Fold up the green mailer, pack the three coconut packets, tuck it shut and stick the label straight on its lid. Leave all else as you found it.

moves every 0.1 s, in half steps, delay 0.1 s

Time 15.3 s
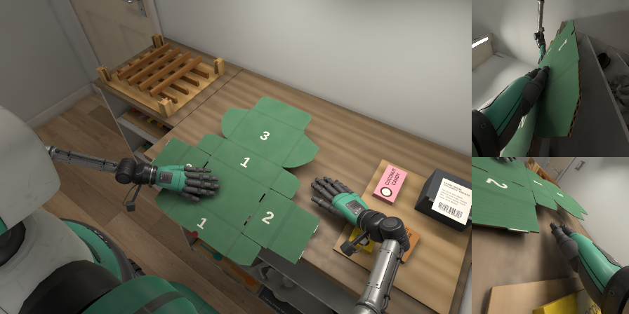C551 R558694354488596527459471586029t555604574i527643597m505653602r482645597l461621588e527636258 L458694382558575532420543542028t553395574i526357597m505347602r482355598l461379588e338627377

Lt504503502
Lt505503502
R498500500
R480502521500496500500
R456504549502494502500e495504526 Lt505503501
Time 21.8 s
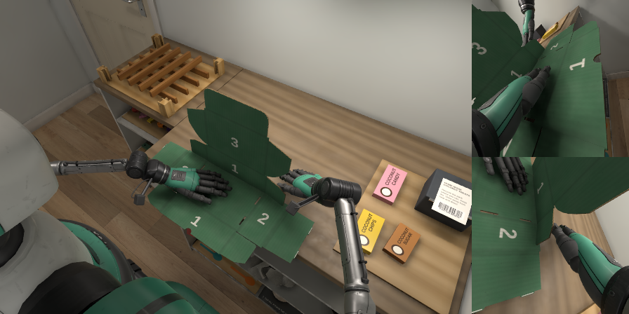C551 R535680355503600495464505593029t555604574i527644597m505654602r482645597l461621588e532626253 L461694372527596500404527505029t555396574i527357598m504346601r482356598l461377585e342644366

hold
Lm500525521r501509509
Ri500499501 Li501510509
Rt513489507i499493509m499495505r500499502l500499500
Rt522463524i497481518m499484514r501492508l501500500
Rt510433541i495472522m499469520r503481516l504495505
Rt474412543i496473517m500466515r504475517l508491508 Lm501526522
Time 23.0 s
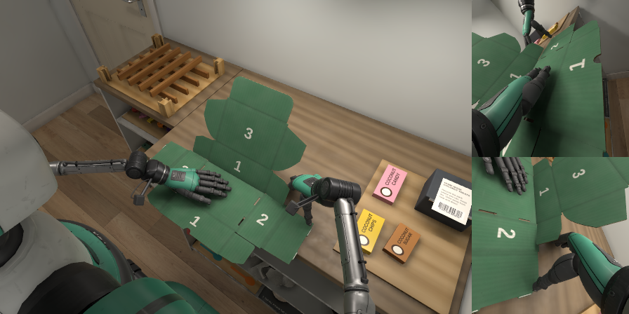C551 R535680355503600495464505593096t520491624i521607624m504609625r487611620l471605602e532626253 L460694371527596500404527505029t555396574i527357597m505346601r483356598l461377585e342644366

R490498490500488500500t495498499i500499501
R473492471500474500500i500498501 Li500509510
R459492462 Lm500528522
R451498464498502500500
R447500473500518500500 Li500509509m499528522
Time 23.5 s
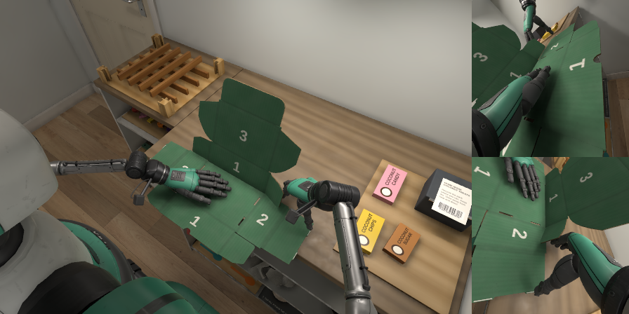C551 R530679349504600496454505588096t515488623i521604625m504606625r487607622l472605602e532625249 L460694371527596500404527506030t555396574i527357598m505346601r483356598l461377585e342644366

R443502482500522502500i501500500 Li500508508
R441502493500518502500 Lr501507507
R439504501500512500500i501501499
R439504514 Lm500527521r501507507
R442502523498498500500i501500500
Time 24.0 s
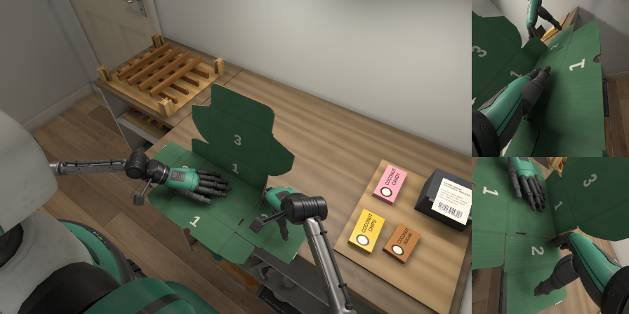C551 R514679345503600496468505595096t515488623i521603625m504606625r487607622l472605602e532624241 L460694371527596500404527506030t555396574i527357598m504346601r482356598l461377585e342644366

R447502537498492500500e499518543
R452504543500488500500i500499501 Li500508508
R465504545500488500500i499501500m501502499 Li500508507r501506506
R474504541500490502500i499502499
R486504528500494500500 Li500509508m500528522
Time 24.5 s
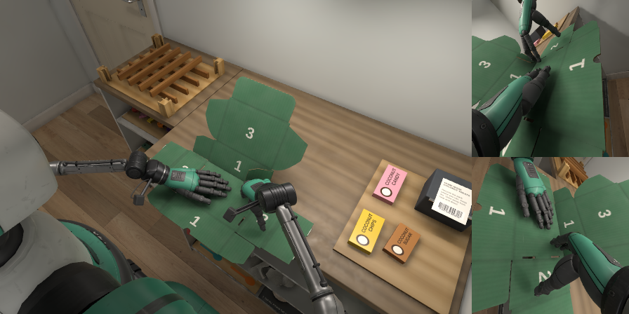C551 R501679353503600495462505592096t515488623i522604625m504606625r487605622l472605602e531629252 L460694371527596500404527506030t555396574i527357597m504346601r482356598l461377585e342644366

Rr500503499
Li500510509
R503502503r500503499
Lm500529523
hold
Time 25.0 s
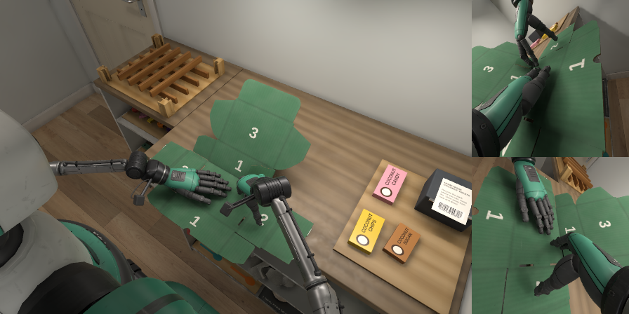C551 R499679356503600496460505591096t515488623i521602625m504607625r488606622l472605602e530630255 L460694371527596500404527506029t555396574i527357597m504346601r482355598l461377585e342644366

R507500494498502500500r500503499
R518498478498504500500
R535498465500504500500 Li500510510
R550498458
R561498460500496502500r499500500
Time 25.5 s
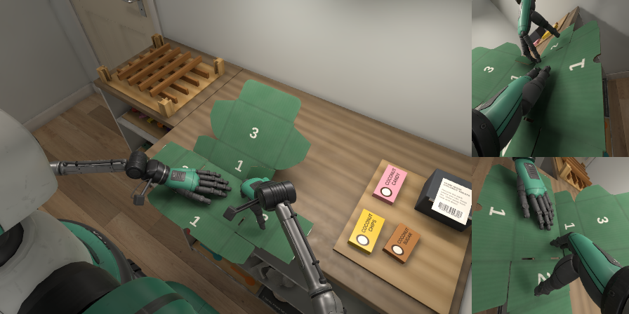C551 R502679351503600495461506592096t515488623i521602625m504607625r488609621l472605602e531628250 L460694371527596500404527506029t555396574i527357597m504346601r482355598l461377585e342644366

R566500465498490502500r499499501 Lr501506506
R559500468500484498500r500498501 L490532500499500523500
R542500470503482495500 L494518499498500517500i500509510
R522500469506480492500 L502496500496502511500
R503498467508480490500 L508474500497502505500i500506506r501503503
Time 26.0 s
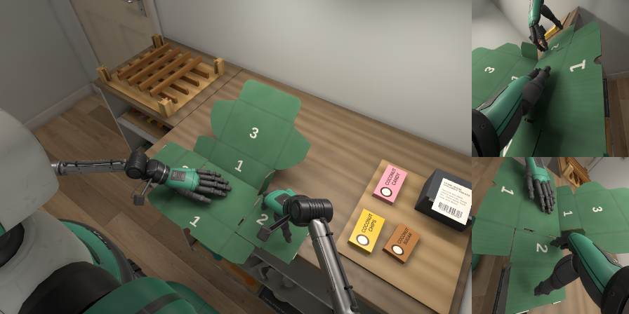C551 R517678341505600498452504588096t515488623i521602625m504607625r487607622l472605602e532622239 L461694371528596500404528505027t555396574i527359600m504348604r483358600l461377585e341644366

R495498466510482490500 L510458510501508506500i500505504m500525517r500498498
R492498465512482489500 L509448523503520512500i500496496m500518511r499495495
R494498464512482489500 L506442538507534523500i500493493m500508504r499495495
R495498466510482490500 L501440551510546535500i500492492m500485491
R495500470508484492500 L499446549510548537500i500495494m500477485
